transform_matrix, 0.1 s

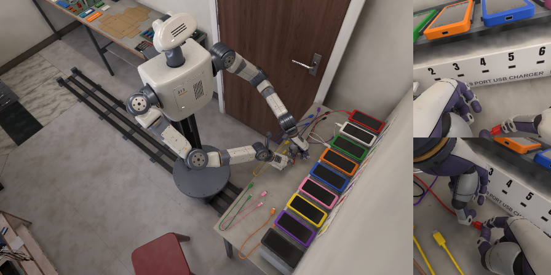R 490 261 800, -16 27 -95, 85 53 1, 0, tips 33 78 94, 29 110 122, 5 40 64, -10 38 58, -22 37 55. L 536 338 814, 18 -33 -93, -87 -50 0, 15, tips 17 -26 106, 17 -68 108, 6 -44 74, -10 -40 66, -22 -39 60. Base. Camera 863 -348 2104, -49 25 -84, 59 80 -10
right matrix: -0.507 0.847 -0.162 0.490 0.804 0.532 0.266 0.261 0.311 0.005 -0.950 0.800; gripper: 0.000; thumb: 0.033 0.078 0.094; index: 0.029 0.110 0.122; middle: 0.005 0.040 0.064; ring: -0.010 0.038 0.058; little: -0.022 0.037 0.055
left matrix: 0.463 -0.867 0.184 0.536 -0.803 -0.498 -0.328 0.338 0.376 0.004 -0.927 0.814; gripper: 0.015; thumb: 0.017 -0.026 0.106; index: 0.017 -0.068 0.108; middle: 0.006 -0.044 0.074; ring: -0.010 -0.040 0.066; little: -0.022 -0.039 0.060
base: 0.000 0.000 0.000

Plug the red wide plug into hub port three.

right matrix: -0.507 0.846 -0.163 0.491 0.804 0.533 0.265 0.261 0.311 0.003 -0.951 0.798; index: 0.029 0.110 0.121; little: -0.022 0.037 0.056
left matrix: 0.463 -0.867 0.184 0.537 -0.803 -0.498 -0.328 0.338 0.376 0.004 -0.927 0.814; gripper: 0.016; thumb: 0.017 -0.025 0.106; index: 0.017 -0.069 0.107; ring: -0.010 -0.040 0.065; little: -0.021 -0.039 0.060
